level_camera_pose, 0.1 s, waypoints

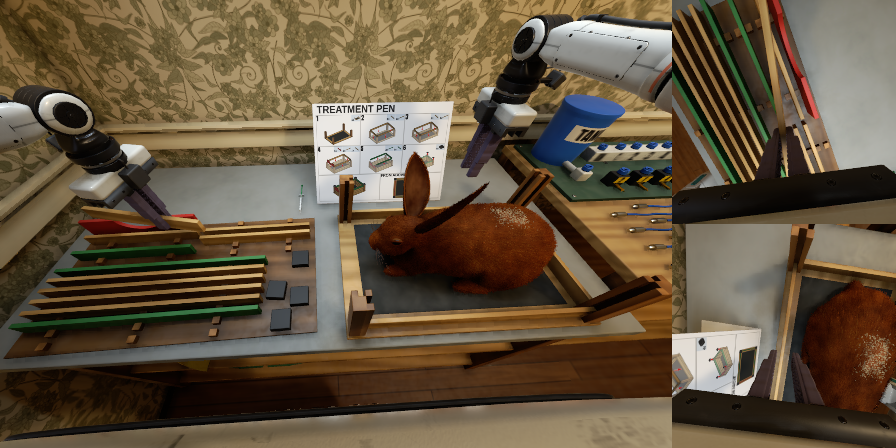R 345 347 481, 0 100 0, 5 0 -100, 26. L -407 403 347, 1 100 3, 16 -4 99, 9. Base. Head -3 50. Camera 1340, 0 76 64, 100 0 0
R586587370500600500505500400026 L398601337501600503516496599009 B500500500 E500500

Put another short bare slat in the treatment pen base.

R586571370500600500505500400026 L421595333505600505540494591000 E500499
